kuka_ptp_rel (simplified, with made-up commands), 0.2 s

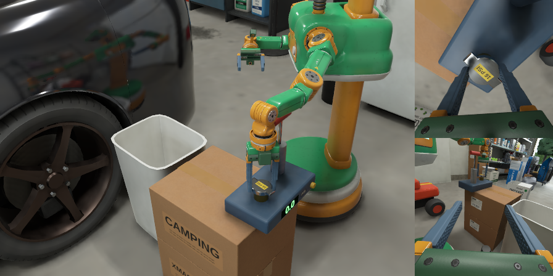R joints -13 38 9 105 -55 85 -87, 270 -99 587, 6 100 -7, 100 -6 3, 80. L joints 63 70 -40 32 -118 92 -130, 293 550 531, 1 7 -100, -100 -6 -1, 54. Torso joints 419. Camera 403 1425 1294, 3 -83 -56, -100 -1 -5

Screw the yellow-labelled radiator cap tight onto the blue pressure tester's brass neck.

R: PTP_REL {A1 0.07, A2 -0.01, A3 -0.11, A4 0.18, A5 -0.13, A6 -0.17, A7 0.19}
L: PTP_REL {A1 -1.94, A2 -0.09, A3 0.43, A4 -0.56, A5 1.35, A6 -1.78, A7 -1.31}
L: GRIP(44.8)
